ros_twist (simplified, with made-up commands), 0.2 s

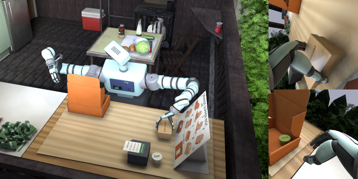R 393 -394 178, 8 44 -90, 97 18 17, 33, tips 13 17 105, 17 63 106, 4 62 105. L 564 377 56, 43 11 -90, -5 99 10, 81, tips 13 8 104, 18 -91 101, 3 -88 106. Base. Camera 1941 419 1263, -81 -15 -56, -20 98 4

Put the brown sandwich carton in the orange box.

right_twist: {linear: {x: 0.000, y: 0.000, z: 0.000}, angular: {x: 0.00, y: 0.00, z: 0.00}}
right_gripper: {position: 0.033}
right_thumb: {thumb_x: 0.000, thumb_y: 0.000, thumb_z: 0.000}
right_index: {index_x: 0.000, index_y: 0.000, index_z: 0.000}
right_middle: {middle_x: 0.000, middle_y: 0.000, middle_z: 0.000}
left_twist: {linear: {x: -0.008, y: -0.009, z: 0.242}, angular: {x: 0.00, y: 0.02, z: -0.05}}
left_gripper: {position: 0.070}
left_thumb: {thumb_x: 0.000, thumb_y: 0.000, thumb_z: 0.000}
left_index: {index_x: 0.000, index_y: 0.000, index_z: 0.000}
left_middle: {middle_x: 0.000, middle_y: 0.000, middle_z: 0.000}
cmd_vel: {linear: {x: 0.000, y: 0.000}, angular: {z: 0.00}}
